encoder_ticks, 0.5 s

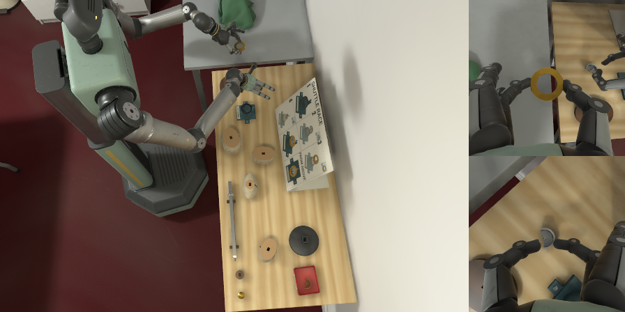R joints 32 6 -49 74 -25 -58 128, 631 60 40, 49 22 -84, 57 -81 13, 18, tips 0 -18 129, 23 102 129, 0 17 131, -23 101 131. L joints 6 28 -5 107 -52 -50 144, 603 240 131, 65 -21 -73, -31 -95 0, 46, tips 0 33 144, 23 -78 145, 0 -31 146, -23 -78 145. Torso joints 797. Base. Camera 320 -832 1548, 7 35 -94, 96 -28 -4
2406,2115,1491,2894,1765,1385,3506,18,0,-18,129,23,102,129,0,17,131,-23,101,131,2122,2365,1996,3267,1456,1484,3685,46,0,33,144,23,-78,145,0,-31,146,-23,-78,145,797,0,0,2048

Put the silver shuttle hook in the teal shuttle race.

2416,2082,1407,2885,1970,1271,3591,18,0,-19,129,23,102,130,0,17,131,-23,103,128,2122,2365,1996,3267,1456,1484,3686,31,0,1,132,23,-78,145,0,16,123,-23,-78,145,797,0,0,2048
